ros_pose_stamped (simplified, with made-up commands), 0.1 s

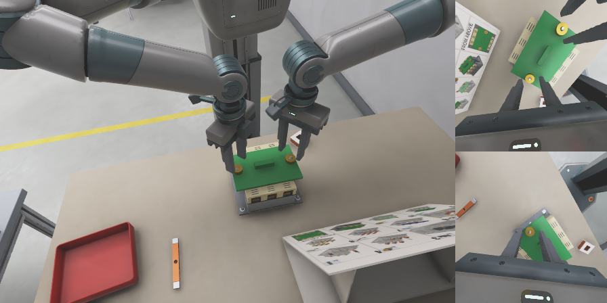R 468 -204 142, 0 0 -100, -57 82 0, 44. L 495 -53 142, 1 0 -100, -87 -50 0, 45. Base. Camera 851 -314 676, -61 15 -78, 34 94 -9
right_pose: {position: {x: 0.4683, y: -0.2038, z: 0.1423}, orientation: {x: -0.299, y: 0.954, z: 0.000, w: 0.002}}
right_gripper: {position: 0.0439}
left_pose: {position: {x: 0.4952, y: -0.0535, z: 0.1423}, orientation: {x: -0.866, y: 0.500, z: -0.002, w: 0.002}}
left_gripper: {position: 0.0445}
base: {forward: 0.0000, left: 0.0000, turn_left: 0.000}

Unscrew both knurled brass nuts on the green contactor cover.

right_pose: {position: {x: 0.4730, y: -0.2028, z: 0.1373}, orientation: {x: -0.299, y: 0.954, z: 0.000, w: 0.002}}
left_pose: {position: {x: 0.4984, y: -0.0539, z: 0.1374}, orientation: {x: -0.866, y: 0.500, z: -0.002, w: 0.002}}
base: {forward: 0.0001, left: 0.0000, turn_left: 0.000}
